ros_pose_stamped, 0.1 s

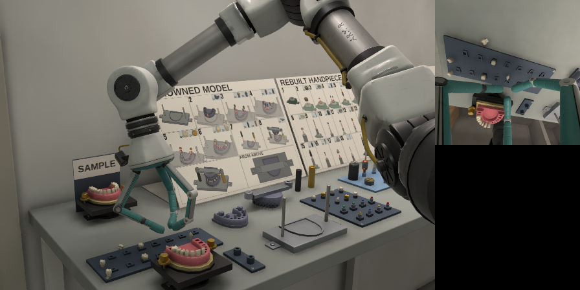R 419 -431 28, -24 20 -95, -92 -36 16, 18, tips 0 -15 167, 14 8 167, -13 8 167. Base. Camera 390 366 417, -6 -97 -25, -100 6 1
pose: {position: {x: 0.4186, y: -0.4308, z: 0.0280}, orientation: {x: -0.810, y: 0.565, z: 0.159, w: 0.011}}
gripper: {position: 0.0183}
thumb: {thumb_x: 0.0000, thumb_y: -0.0155, thumb_z: 0.1672}
index: {index_x: 0.0137, index_y: 0.0078, index_z: 0.1674}
middle: {middle_x: -0.0135, middle_y: 0.0077, middle_z: 0.1674}
base: {forward: 0.0000, left: 0.0000, turn_left: 0.000}

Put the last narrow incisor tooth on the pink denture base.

pose: {position: {x: 0.4190, y: -0.4309, z: 0.0084}, orientation: {x: -0.810, y: 0.565, z: 0.156, w: 0.012}}
gripper: {position: 0.0186}
thumb: {thumb_x: 0.0000, thumb_y: -0.0156, thumb_z: 0.1673}
index: {index_x: 0.0137, index_y: 0.0077, index_z: 0.1673}
middle: {middle_x: -0.0137, middle_y: 0.0078, middle_z: 0.1675}
base: {forward: 0.0001, left: -0.0001, turn_left: 0.000}
